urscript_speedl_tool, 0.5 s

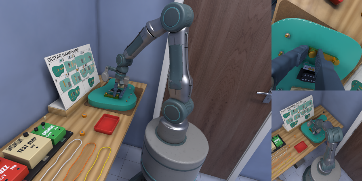R -88 504 856, -18 98 1, -98 -18 7, 24. Base. Camera 575, 4 47 88, 100 -9 0

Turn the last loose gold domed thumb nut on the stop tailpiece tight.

speedl(in_tool([0.027, -0.006, 0.000, 0.00, 0.00, 0.00]), a=5)
rq_move(188)
set_base([0.000, 0.000, 0.000])
